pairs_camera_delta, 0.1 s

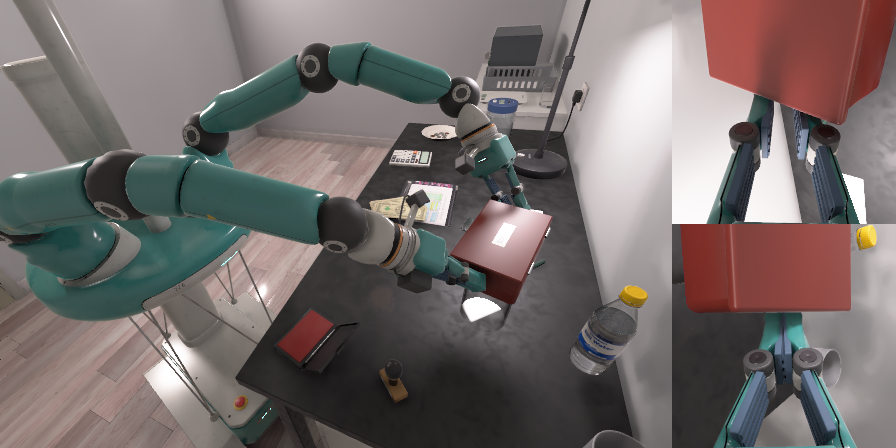R 210 87 480, 88 37 30, 43 -36 -83, 0. L 337 -30 594, 46 89 1, -52 25 82, 14. Camera 579, -10 -79 -61

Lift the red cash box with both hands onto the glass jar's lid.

R: position x=+4 y=-6 z=+7 rotation rx=+0.3 ry=-0.4 rz=-0.8 grip=+1 | L: position x=-6 y=+8 z=-5 rotation rx=-0.1 ry=+0.4 rz=+1.2 grip=+1
